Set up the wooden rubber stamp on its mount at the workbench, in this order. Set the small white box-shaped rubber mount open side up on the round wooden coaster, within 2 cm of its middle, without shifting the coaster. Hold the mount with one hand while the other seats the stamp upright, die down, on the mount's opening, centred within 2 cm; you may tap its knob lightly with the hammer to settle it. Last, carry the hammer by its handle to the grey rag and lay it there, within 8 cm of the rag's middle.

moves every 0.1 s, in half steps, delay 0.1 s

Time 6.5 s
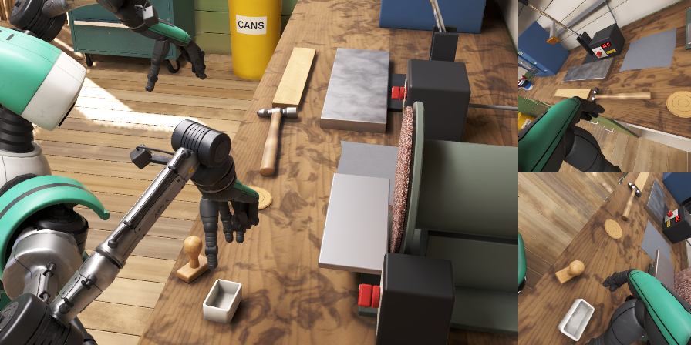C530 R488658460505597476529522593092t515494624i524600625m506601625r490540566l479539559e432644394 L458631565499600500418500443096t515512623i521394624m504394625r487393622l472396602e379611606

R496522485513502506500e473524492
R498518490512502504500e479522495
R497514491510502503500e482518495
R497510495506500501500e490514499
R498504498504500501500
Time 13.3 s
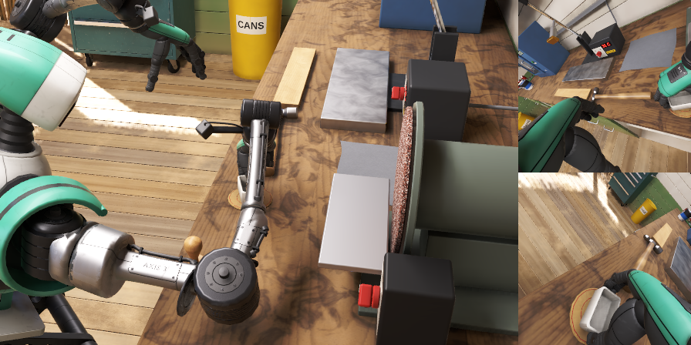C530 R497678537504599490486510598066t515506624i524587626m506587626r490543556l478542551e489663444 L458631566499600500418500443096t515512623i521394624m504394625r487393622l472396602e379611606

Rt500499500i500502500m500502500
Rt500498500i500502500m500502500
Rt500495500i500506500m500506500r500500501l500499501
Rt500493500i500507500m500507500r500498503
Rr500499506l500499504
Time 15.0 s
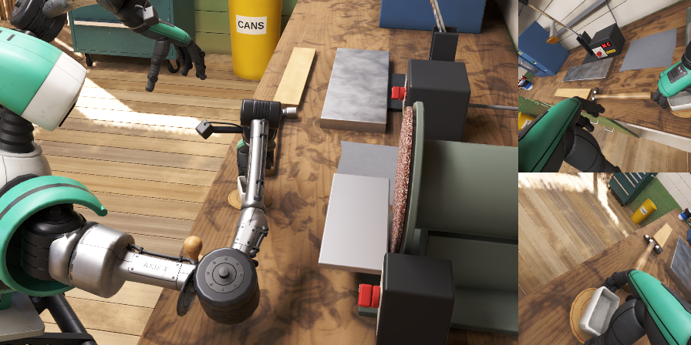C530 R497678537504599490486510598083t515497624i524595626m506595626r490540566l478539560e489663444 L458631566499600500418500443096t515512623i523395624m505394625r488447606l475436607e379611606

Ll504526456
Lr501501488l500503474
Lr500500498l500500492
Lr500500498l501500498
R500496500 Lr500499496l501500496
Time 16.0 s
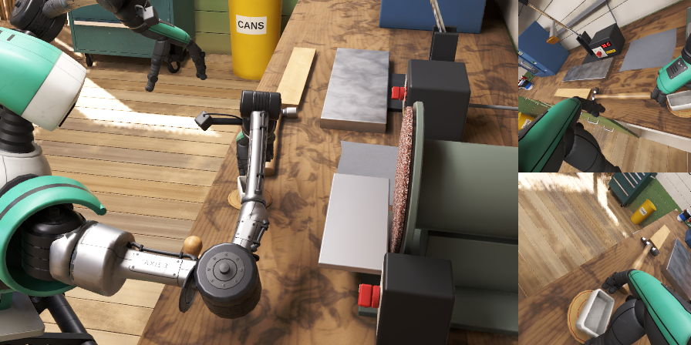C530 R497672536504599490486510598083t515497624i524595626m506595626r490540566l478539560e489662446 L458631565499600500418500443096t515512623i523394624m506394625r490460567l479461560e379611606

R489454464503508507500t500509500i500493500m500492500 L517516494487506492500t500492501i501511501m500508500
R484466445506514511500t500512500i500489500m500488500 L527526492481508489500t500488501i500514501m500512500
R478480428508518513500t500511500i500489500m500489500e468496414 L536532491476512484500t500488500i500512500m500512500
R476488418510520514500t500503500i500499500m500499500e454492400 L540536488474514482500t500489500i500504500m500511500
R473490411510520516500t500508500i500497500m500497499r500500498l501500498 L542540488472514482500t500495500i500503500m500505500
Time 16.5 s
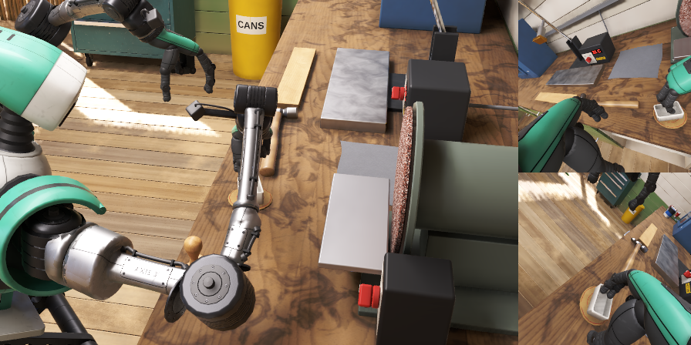C530 R492663521495600497498503600059t515510624i524584626m506584626r490540566l478539560e483659430 L466638563510598483413500451072t515497624i524411626m506409625r490460567l479461560e379619613

R473492411510520516500t500502500m500498500r499500500l501500500 L542542488470514481500t500497500i500501500m501500500
R474494413510520516500t500503500i500497500m500497500 L544542488470512481500t500493500i500504500m500501500r500500499l500500499
R474494413510520518500t500499500r500500501l500500501 L544540488471512479500t500498500i500501500m500502500l501500500
R473492411510520518500i500499500 L543540486471514479500t500495500i500502500m500504500
R472492413510520516500e374466425 L542540488470514481500t500502500i500499500m500502500e499552520
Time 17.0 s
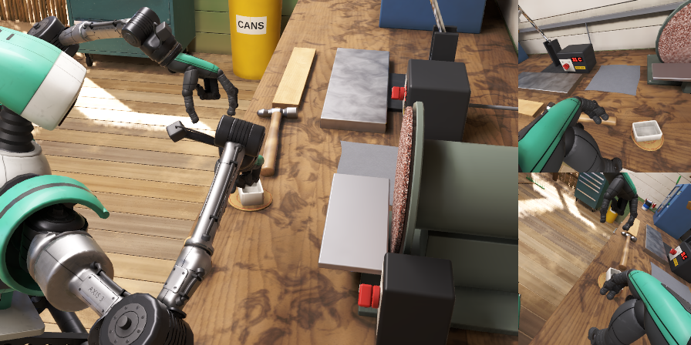C530 R485660498482598509517494598054t515513625i524582626m506582625r490540566l479539560e458652403 L478649558522587456408504462063t515491624i524414626m506413625r490460566l479461559e380634620

R472492413512520516500e371480440 L544542488472514482500
R476492414512520516500 L544542490472512482500i500499500
R480494420510518516500 L542540490474512482500
R480494432506516513500 L536534491476510484500
R485496453504510511500 L525524494483506489500
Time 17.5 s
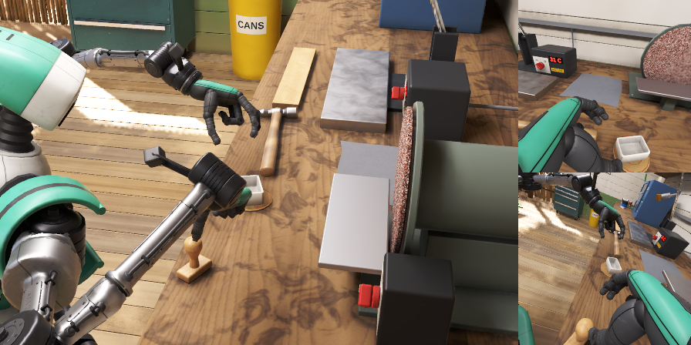C530 R479658479473594522534488593054t515512625i524581626m506582625r490540566l479539560e432649393 L489658554527572436405510471064t515493624i524413626m506413625r490460566l479461559e381645622

R492496473503506507500 L514514498491504493500
R498498488 L506504499
R499500496 L502502500498500500500
hold
hold
R500504500m500499500
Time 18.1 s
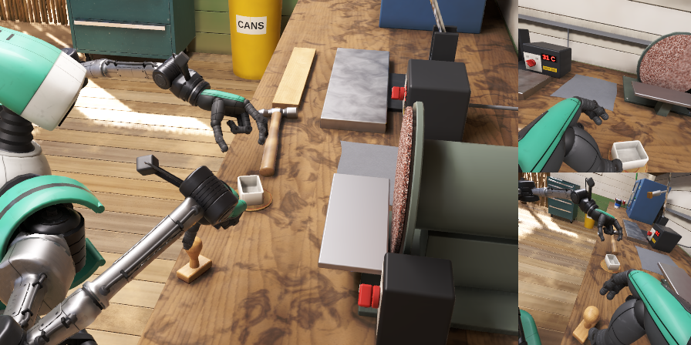C530 R477658474471592525538487592054t515512624i524581626m506582625r490540566l479539560e423650392 L492661554528566430405511473065t515493624i524413626m506413625r490460566l479461559e383650623

R500510502t500505500i500497500m500497500r500500499
R497522506t500502500i500498500m500498500r499500500
R495532507t500503500m500498500r499500500
R493538509t500509499i500495499m500495499r500500498l500500498
R491540509t500502500i500498500m500499500r501500500l500499500
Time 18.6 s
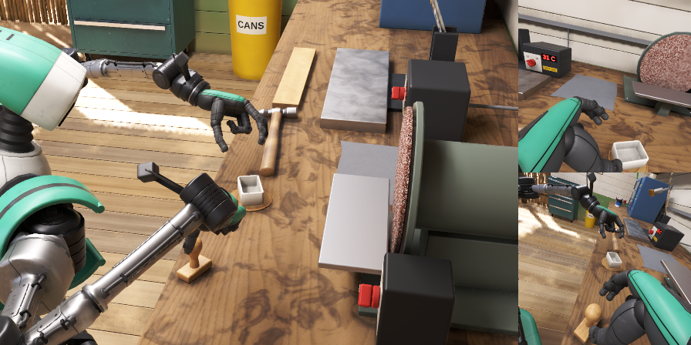C530 R476662475471592525538487592049t515515625i524579626m506579625r490540566l479539560e422650391 L492661554528566430405511473065t515493624i524413626m506413625r490460566l479461559e383650623

R491534509t500508499i500495499m500496499r500500499l500500499
R493526507t499500500i500498500m500498500r500500501l500500501
R495516505t500506500i500493500m500492500r500500501
R498508502t500509501i500489501m500489501
R498504500i500489500m500489500
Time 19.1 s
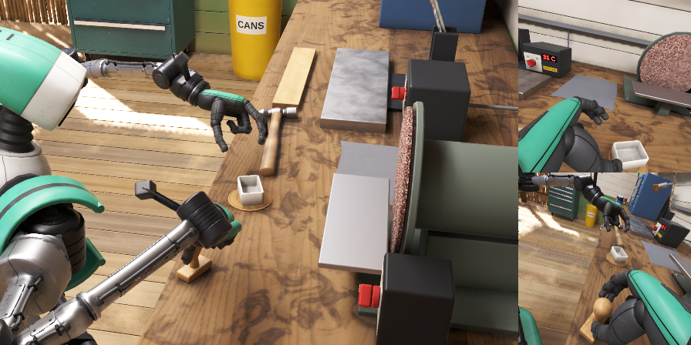C530 R475671477471592525538487592036t515522624i524573625m506573625r490540565l478539559e419651391 L492661554528566430405511473065t515493624i524413626m506413625r490460566l479461559e383650623

Rt500504499i500498499m500498499
Rt500501500i500497500m500498500
Rt500504499i500497500m500498500
Rt500510498i499493499m500494499r500501498l501500498
Rt501515495i499492497m500493497r500500497
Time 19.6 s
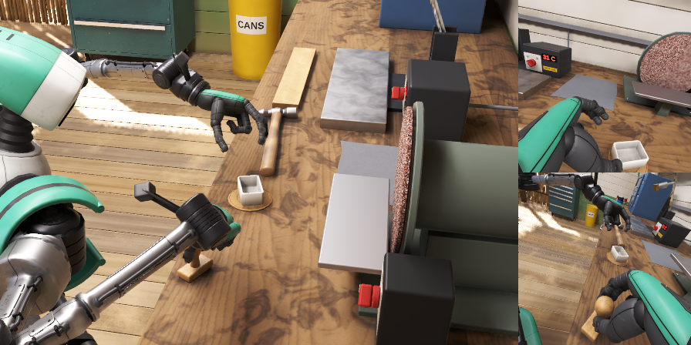C530 R474671477471592525538487592018t515530624i524564626m506563625r490540566l478539559e418651391 L492661554528566430405511473065t515493624i524413626m506413625r490460566l479461559e383650623

Rr500500497l501501497
Rt501511497i499495499m500495498r500500497
Ri499498500m500494498r500500497l501500498
Rr500500497l500500498
Ri500496499r500500497l500500498
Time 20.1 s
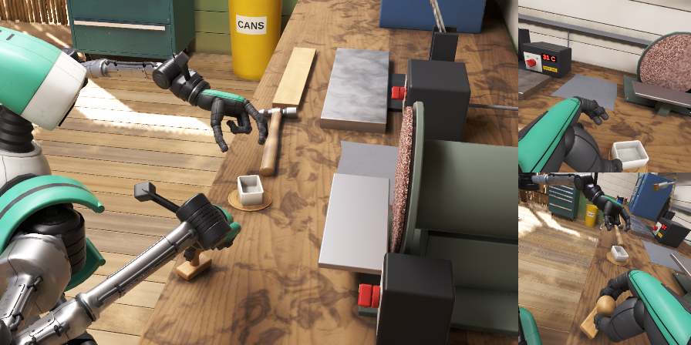C530 R474671477471592525538487592014t516533624i523561625m506563625r490540561l479540556e418651391 L492661554528566430405511473065t515493624i524413626m506413625r490460566l479461559e383650623

hold
R500498500i500497499r500501497l500501498
R500492500
R500484500
R500466500r499501499l500501498
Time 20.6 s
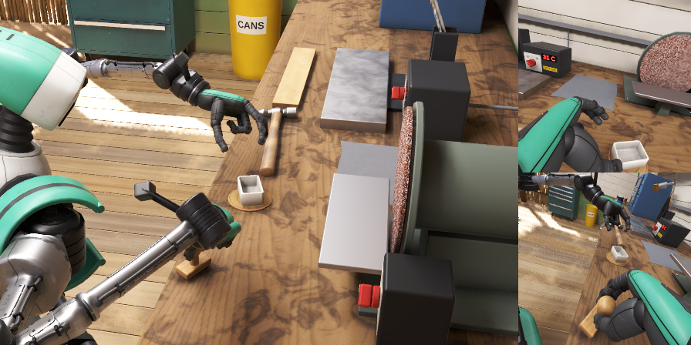C530 R475671477471592525538487592013t516533624i524560625m506563625r490541558l479541553e419651391 L492661554528566430405511473065t515493624i524413626m506413625r490460566l479461559e383650623

R500446502 Lt500499500i500502500m500501500
R502434510500496500500 L500500498t500495500m500502500
R509436524500490498500r500501499 L500502498t500499500m500501500
R518454545500482498500t500511497i499495499m499493498 L501508496
R525474564501474496500t501513496i499494498m499492497r500501499 L501512496
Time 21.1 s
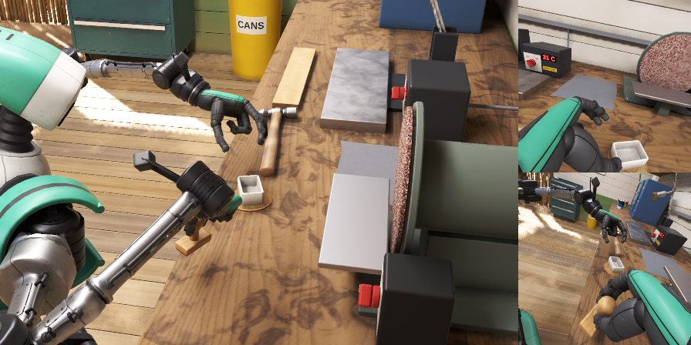C530 R475657479471593524535487593014t516533624i524561625m506563625r490542556l478542551e427649392 L492661553528566430405512473060t515490624i524415626m506415625r490460566l479461559e383650623

R530490581501466496500t501514496i498493498m500491497 L501514496
R533496590501464494500t501514495 L501514494
R535500592501464494500i499494498m500492497 L501516494
R535500592503462494500 L499516494
R533498592503462494500 L499514494
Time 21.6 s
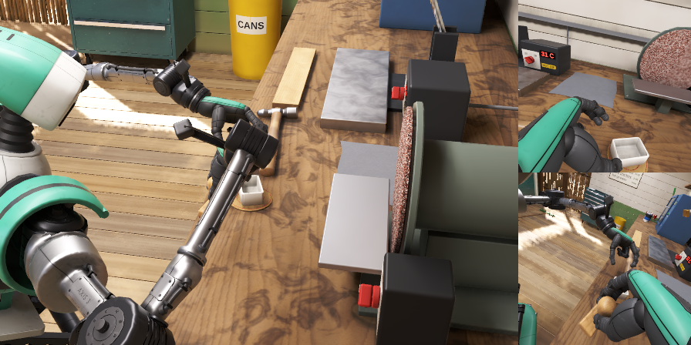C530 R484654502468594514502487599013t516533624i524561625m506562625r490543556l478542551e470656412 L492665552528566430405511472062t515491624i524415626m506415625r490460566l479461559e383652623

R533498594501462492500e595524621 L499512494
R533498594501464492500 L499514494
R533498592501464494500 L499514494
R530500583501466494500 L501514494
R525500575501470494500 L501512496
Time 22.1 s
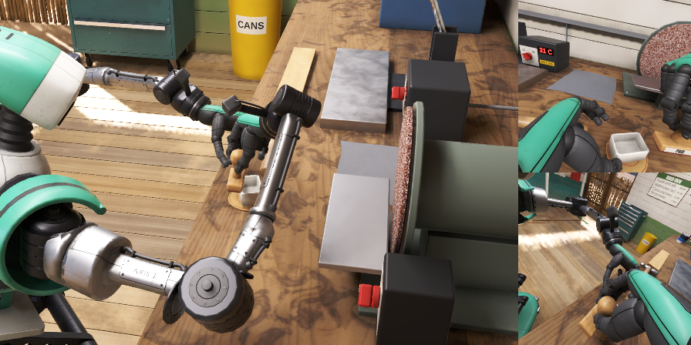C530 R493654524469595504472486595013t516533624i524561625m506562625r490543556l478542551e487660438 L492669550528566430405512473062t515491624i524415626m506415625r490460566l479461559e384653623

R518500553503480496500 L501508496
R510498530502488498500 L498504498
R502498510500494498500
R500498502500498498500
hold
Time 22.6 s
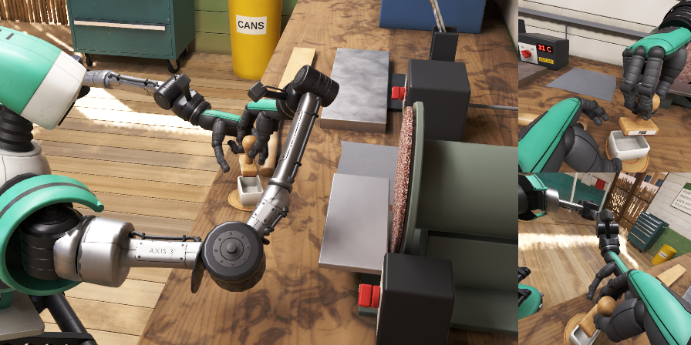C530 R497655536471596500455487588013t516533624i524561625m506562625r490543556l478542551e491658456 L492671550528566430405511473062t515491624i524415626m506415625r490460566l479461559e384654623

hold
hold
hold
Rt500514495m500492496
hold
hold
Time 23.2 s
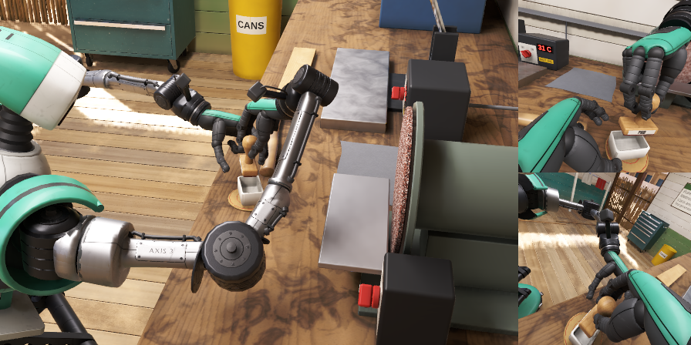C530 R497655536472596500455487588013t516533624i524560625m506562624r490543556l478542551e491658456 L492671550528566430405511472062t515491624i524415626m506415625r490460566l479461559e384654623

R500502498500500498500t499509498i499497499m500494498 L501502494t500499500i500501500m500501500
R500506498501498496500 L504506488e507496497
R500514500499498492500 L507516479e515498494
R498518500499496490500m500494498 L510522473
R500518500499498492500e499500492 L510526473
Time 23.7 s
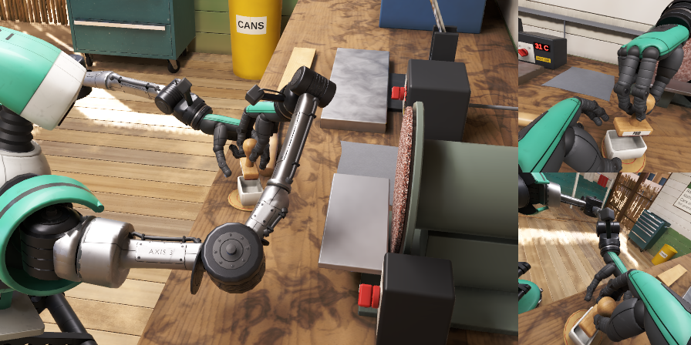C530 R497658536477597499453490588014t515533624i524561625m506562625r490543556l478542551e491659455 L493674546528566430404511473060t515491624i524416626m506415625r490460566l479461559e387655621

R500512500 L510520475t500497500i500502500m500503500
R498508500 L507514483t500492500i500508500m500508500
L504510488t500488500i500511500m500512500
Lt500489500i500512500m500512500
Lt500490500i500513500m500512500
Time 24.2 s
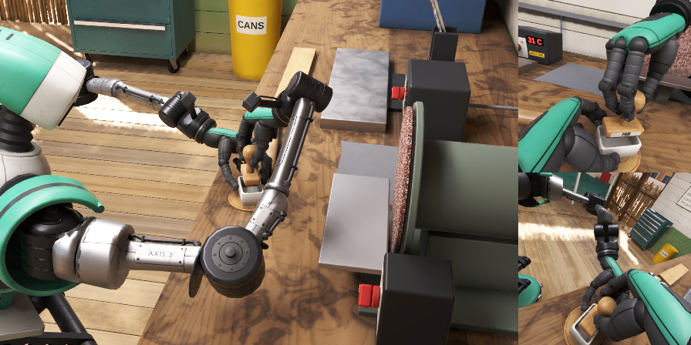C530 R497660536478598499453490588014t515533624i524561625m506562625r490543556l478542551e491659454 L495677542528566430405511473043t515482625i524424626m506425626r490460566l479461559e390656620

Lt500498499i500501499m500501499
Lt500490498i499502499m500502498r500499498l500500498
R500500500 Lt501482496i499505498m500504497r500500497
Li499507499m500507498r500500497l501500497
R500502500 Lt501482497i499510499m499510498r500500497
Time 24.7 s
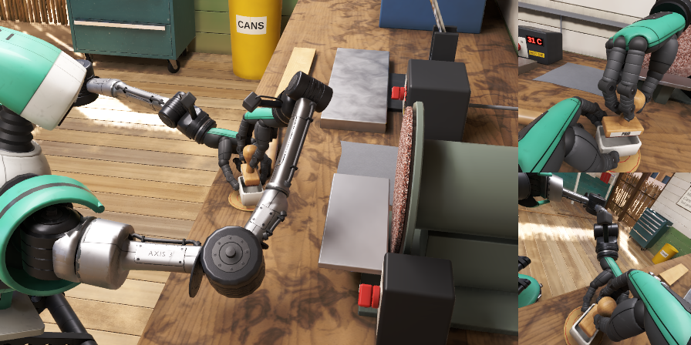C530 R497660536478598499453490588014t515533624i524561625m506562625r490543556l478542551e491659454 L495677542528566430405511472040t516481624i524426625m507426625r490460564l479461558e390656620

R498504500 Li499510498r500500497l501500497
R498508500 Lr500500497
R500510500 Lr500500497l500500498
R500510500 Lt501482496r500499497l500500498
R500508500
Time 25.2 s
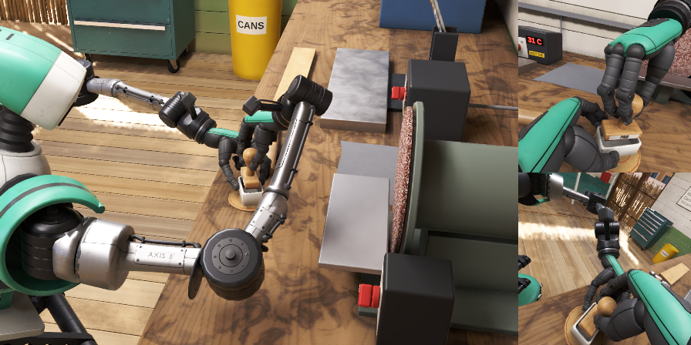C530 R498662536478598499453490588014t515533624i524561625m506562625r490543556l478542551e491660453 L495677542528566430405511473038t516481624i524428625m506428625r490460559l479461554e390656620

R498506500
Lr499499498l500499499
hold
Rt500505499i500498500m500497499
Rt500499500i500499500m500499500 Lt500482496r500498499l500499499
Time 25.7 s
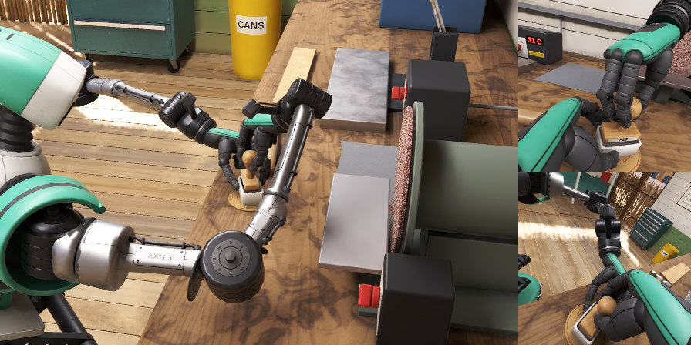C530 R497663536478598499453490588014t515533624i524561625m506562625r490543556l478542551e491661453 L495677542528566430405511472038t516481624i524427625m506428625r490459557l479460552e390656620

Ri500501500m500501500
Rt500498500i500502500m500502500
Rt500498500i500503500m500502500
Rt500497500i500503500m500503500
Rt500492500i500508500m500508500r500500503l500499503
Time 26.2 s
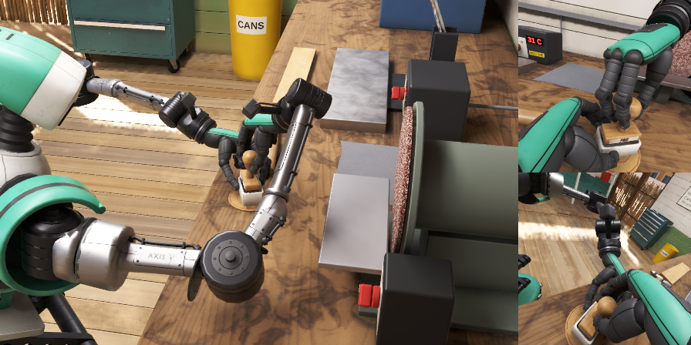C530 R497663536478598499453490588020t515529624i524564625m506566625r490543556l478542551e491661453 L495677542528566430405511472038t515481624i524427625m506428625r490457556l478459551e390656620

Rt500488500i500512500m500512500r500499504
Rm500509500r500498507l501498506
Rt500494500i500506500l500499504
Rr500501503l500500503
Rr500500502l500500502
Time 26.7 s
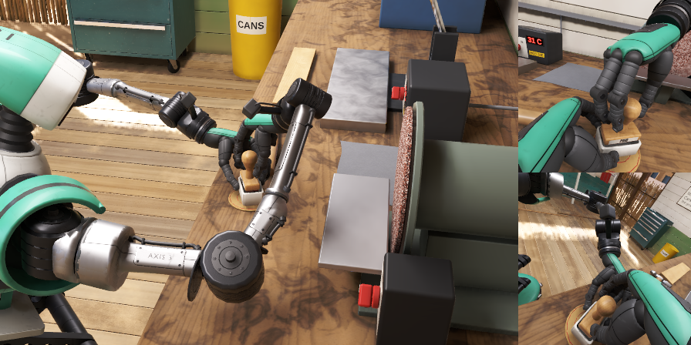C530 R497663536478598499453490588044t515518624i524576625m506577625r490541563l478540557e491661453 L495677542528566430405511472038t515481624i524427625m506428625r490457556l478459551e390656620

Rr500500502
Rr500499503
Rr500499501l501500501
Rr500499501
hold
Rl500499501
hold
Rt500494500i500506500m500505500 Lt500491499i500504500m500504499
R500498502t500492500i500508500m500508500 Lt500501500i500500501m500501500
R499496504 Li500499500m500499500
R497492506 Lt500501500i500499500m500499500
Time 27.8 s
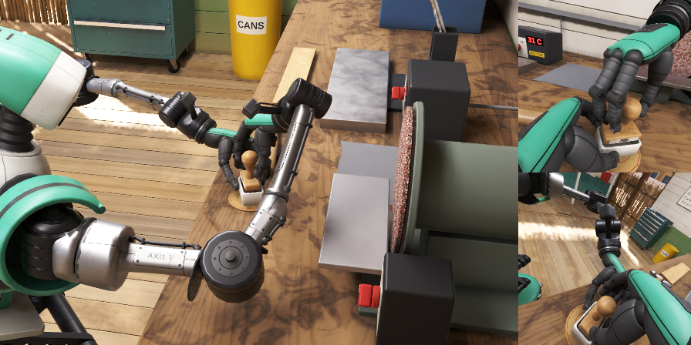C530 R497663536478598499453490588056t515511624i524583625m506583625r490540566l478539560e491661453 L495677542528566430405511472041t515483625i524426626m506427626r490457556l478459551e390656620

R497484506m500501500 Lt500501500i500498499m500498500
R501476506 Lt500502500i500497500m500497500
R503470505 L498498502t500508500i500492500m500491500r500501504l500500502
R506466503 L497496504t500508500i500492500m500491500l500501503
R506466501 L494486511t500505500r500502507l501502506
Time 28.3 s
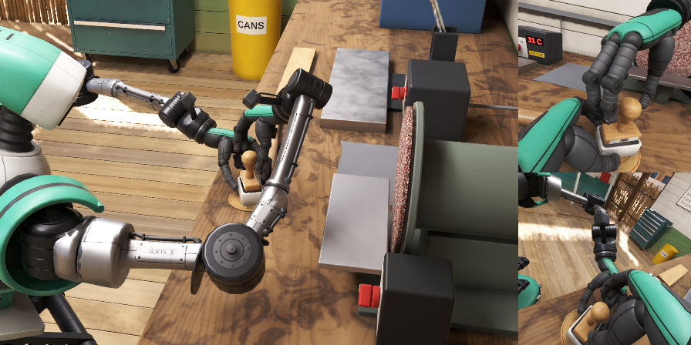C530 R498658537478598499453490588060t515509624i524584625m506584625r490540566l478539560e491658457 L495677542528566430405511473054t515488625i524420626m506419626r490458558l478459552e390656620

R506468501 L491476521
R504468499 L487468530r500499503l501501504
R504464501 L485464532r500500502
R504462503500504498500t500501500i499499500 L486464528r500500502l500500502
R503462507498510498500t501506500i499497500m500497500r500500499l500500499 L487468520
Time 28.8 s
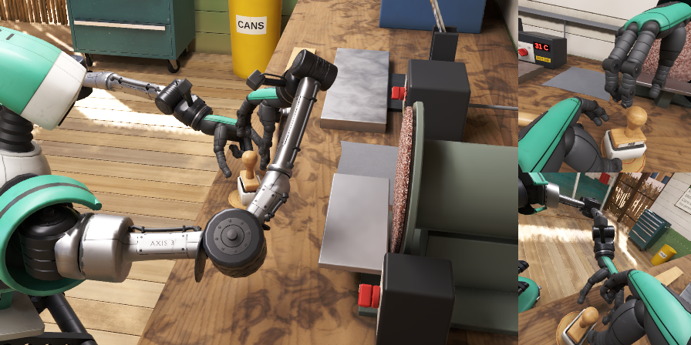C530 R499649538478598499453490588060t515509624i524584625m506584625r490540566l478539560e491653461 L492670549528566430405512472061t515491625i524416626m506415626r490459564l479461558e384653622

R504470513498518500500t500503500m500498500r500501500l501500500e498476502 L486474512500502500500r500501501
R503486521498526500500t500504500i500498500m500498500 L483482506
R504502525500532500500t500510499i500495500m500495499r500501498l500501498 L481490505
R504510527500536500500t500502500i500499500m500499500r500499500l500501500 L479492503e479490507
R504512527498538500500t500498500m500499500r500500501l500500501 L479494505
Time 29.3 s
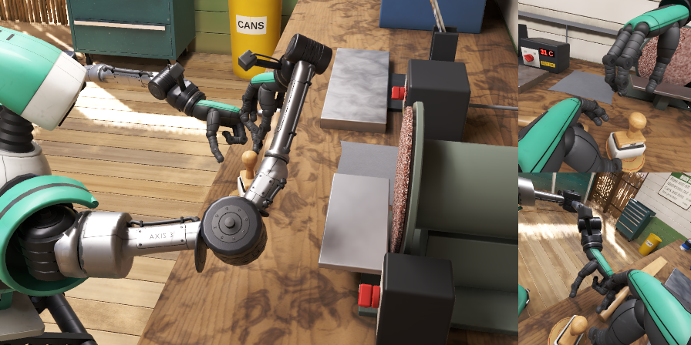C530 R501645543479598502473492596047t515518624i523579625m506580625r490541565l479539558e491650460 L488665551528566430404511473061t515491625i524416626m506415626r490460566l479461559e380652624

R502512527498540500500r500500501 L477496503
R502514529498540500500 L479498505
R504516527498538500500 L479496505
R506514527500538500500 L479494505
R504512527500538500500 L477494503
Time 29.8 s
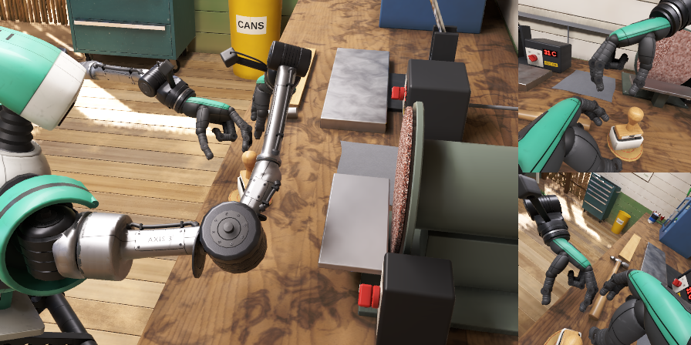C530 R502648549480598506505494600052t515514624i523580625m506580625r490540566l479539560e491651458 L483665553528566430404512473061t515491625i524416626m506415626r490460566l479461559e376651625

R504512529498538500500 L479494503
R504512529498538500500 L479494503
R502514529498538500500 L479496505
R504514527498538500500e499486506 L479496505
R504514527498538500500 L479496503
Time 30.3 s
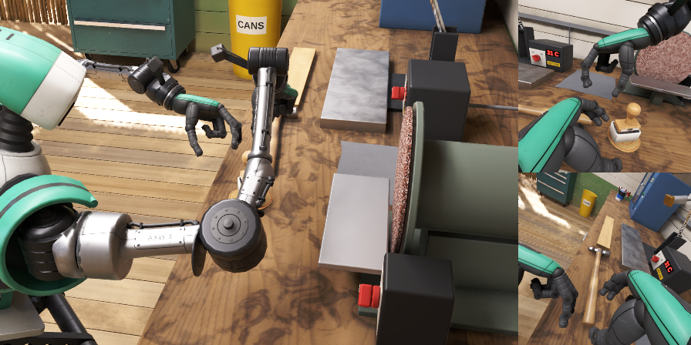C530 R503652558483598511542497591052t515514624i523580625m506580625r490540566l479539560e491649459 L477663554528566430404512473061t515491625i524416626m506415626r490460566l479461559e369651627

R504512529498538500500 L477494503
R502512529498538500500 L477494505500502500500
R504512529498538500500 L479494505
R504512529498540498500 L479496503
R504514529498540500500 L479496503
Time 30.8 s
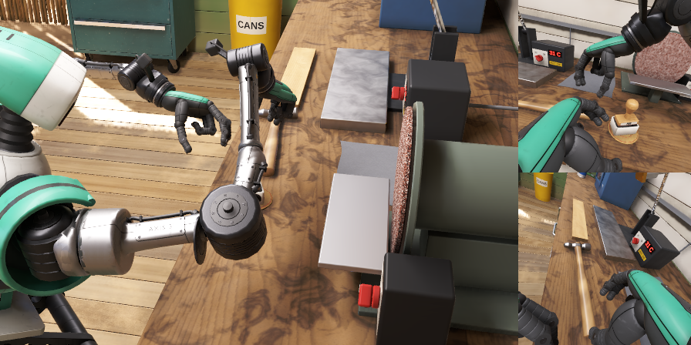C530 R505655565487598514568498573052t515514624i523580625m506580625r490540566l479539560e491647464 L472662555527566430404512474061t515491625i524416626m506415626r490460566l479461559e365652628

R504514529498538500500 L479496505
R504512529498538500500 L479494505
R504514529498538500500 L479494505
R504514529498538500500e489480545 L477494503
R504514529498538500500e487480545 L479496503
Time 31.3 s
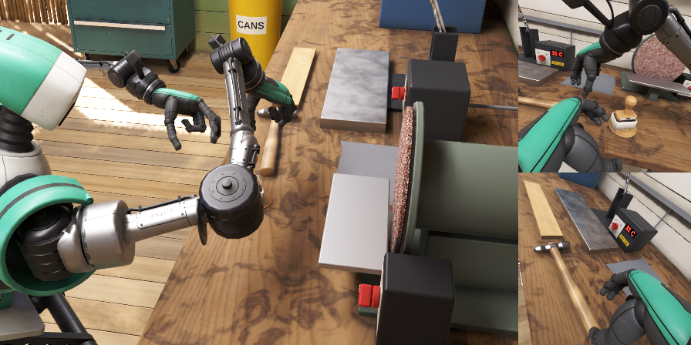C530 R506659572492598516589500545052t515514624i523580625m506580625r490540566l479539560e490644474 L466661556527566430404512474061t515491625i524416626m506415626r490460566l479461559e359652628

R504510529498538498500e486488553 L479496503
R504514529498538500500e484492556 L479496505e476496500
R504514529498538500500 L479494505
R504512527498536500500 L479494503
R502512525498534500500 L481496503
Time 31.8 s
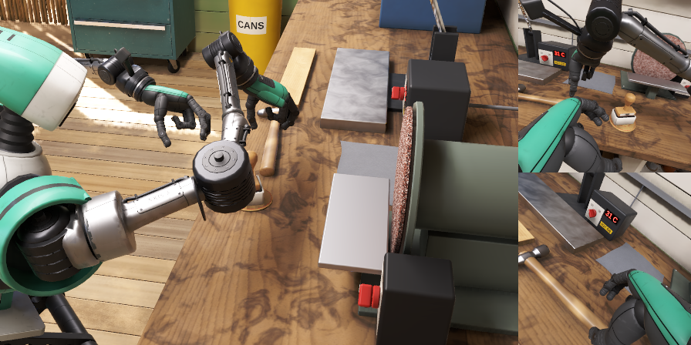C530 R508663580498599515599500511052t515514624i523580625m506580625r490540566l479539560e485640488 L461660557527566430404512474061t515491625i524416626m506415626r490460566l479461559e353651628

R503508521498526500500 L485496504
R502506512498518500500 L490498502
R501502506
hold
hold
